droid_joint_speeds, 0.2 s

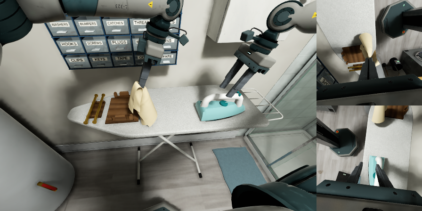R joints -5 115 7 118 -54 70 -51, 447 -427 1098, 6 26 -96, 97 -23 0, 50. L joints 119 -6 -100 80 -66 101 -19, 541 -89 1138, 7 32 -94, -98 19 -1, 2. Torso joints 696. Base. Camera 133 -28 1424, 68 -21 -71, -30 -95 0

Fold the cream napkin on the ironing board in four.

[-0.26, -0.25, 0.31, -0.11, 0.38, -0.17, -0.26, 0.34, 0.06, 0.11, 0.18, 0.01, 0.11, -0.03, -0.05, 0.98, 0.000, 0.000, 0.000, 0.00]
